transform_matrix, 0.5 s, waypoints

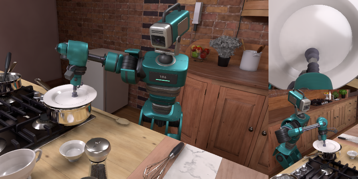R 407 -319 124, 15 -9 -98, 44 -89 15, 0. Camera 1048 70 442, -91 -21 -35, -24 97 6
matrix: 0.887 0.438 0.148 0.407 0.453 -0.887 -0.091 -0.319 0.091 0.148 -0.985 0.124; gripper: 0.000

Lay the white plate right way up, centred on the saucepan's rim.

matrix: 0.886 0.437 0.152 0.407 0.453 -0.887 -0.092 -0.319 0.094 0.150 -0.984 0.119
